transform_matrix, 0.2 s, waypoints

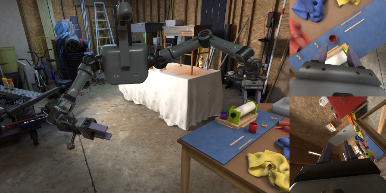R 717 -74 223, 48 88 0, -37 20 -91, 40. L 437 712 190, 27 -7 -96, -18 -98 2, 60. Base. Camera 1371 50 613, -94 5 -35, 7 100 -4
right matrix: 0.795 -0.371 0.480 0.717 -0.435 0.203 0.877 -0.074 -0.423 -0.906 0.000 0.223; gripper: 0.040
left matrix: 0.945 -0.180 0.271 0.437 -0.166 -0.983 -0.074 0.712 0.280 0.024 -0.960 0.190; gripper: 0.060
base: 0.000 0.000 0.000

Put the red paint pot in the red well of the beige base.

right matrix: 0.797 -0.368 0.479 0.716 -0.436 0.199 0.878 -0.074 -0.418 -0.908 -0.002 0.223
left matrix: 0.860 -0.416 0.297 0.457 -0.391 -0.909 -0.141 0.729 0.329 0.005 -0.944 0.136
base: 0.000 0.000 -0.001
